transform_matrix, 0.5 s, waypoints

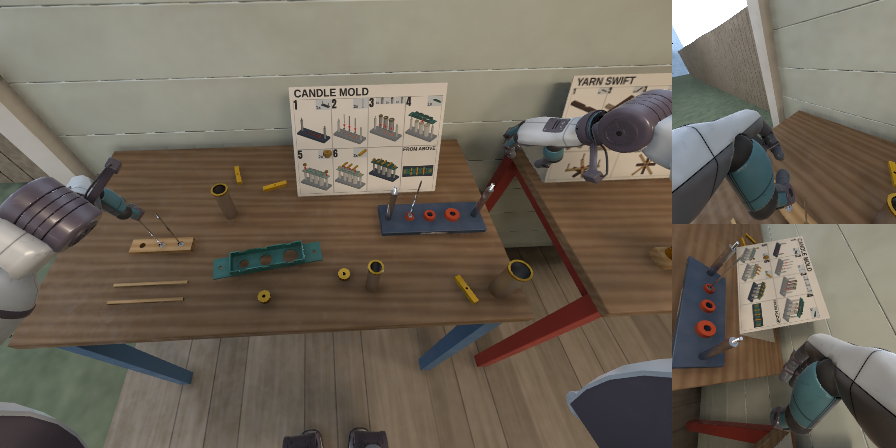R 648 -516 177, 34 -33 -88, 70 71 0, 45, tips 21 25 153, 30 90 155, 6 91 154. L 539 437 171, 39 -16 -91, -51 -86 -7, 7, tips 24 -39 133, 26 -77 135, 9 -54 93. Base. Head -3 55. Camera 103 -3 694, 57 -3 -82, -5 -100 0
right matrix: -0.627 0.703 0.337 0.648 0.620 0.712 -0.330 -0.516 -0.472 0.002 -0.882 0.177; gripper: 0.045; thumb: 0.021 0.025 0.153; index: 0.030 0.090 0.155; middle: 0.006 0.091 0.154
left matrix: 0.765 -0.513 0.389 0.539 -0.493 -0.855 -0.159 0.437 0.414 -0.070 -0.907 0.171; gripper: 0.007; thumb: 0.024 -0.039 0.133; index: 0.026 -0.077 0.135; middle: 0.009 -0.054 0.093
base: 0.000 0.000 0.000
head: -0.053 0.961

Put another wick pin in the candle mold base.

right matrix: -0.628 0.703 0.334 0.648 0.620 0.711 -0.331 -0.517 -0.471 0.000 -0.882 0.175; thumb: 0.022 0.025 0.153; middle: 0.006 0.091 0.155
left matrix: 0.771 -0.501 0.393 0.538 -0.486 -0.862 -0.146 0.440 0.412 -0.078 -0.908 0.157; gripper: 0.006; index: 0.026 -0.078 0.135
head: -0.053 0.960
